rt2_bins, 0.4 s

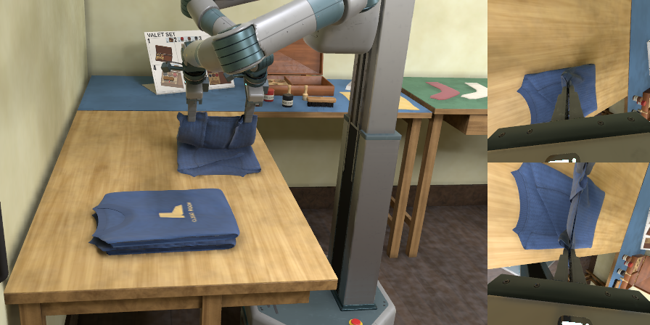R 314 21 162, 0 -51 -86, 0 -86 51, 4. L 497 18 163, 0 -48 -88, 0 -88 48, 4. Base. Camera 609 1775 710, -15 -92 -37, -99 14 5

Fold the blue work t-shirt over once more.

0 128 147 86 128 128 128 255 128 147 87 125 128 128 255 128 128 128
